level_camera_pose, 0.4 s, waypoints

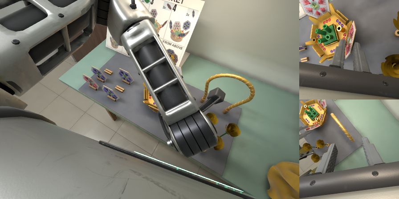R 332 188 186, -28 85 45, 85 0 52, 50. L 91 382 186, 11 79 60, 46 50 -74, 16. Base. Head 19 60. Camera 503, 0 87 50, 100 0 0
R583547296472585545585500552050 L523596296511579560546550426016 B500500500 E500500

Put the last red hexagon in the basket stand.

L515588291505579562559547435016 E500499
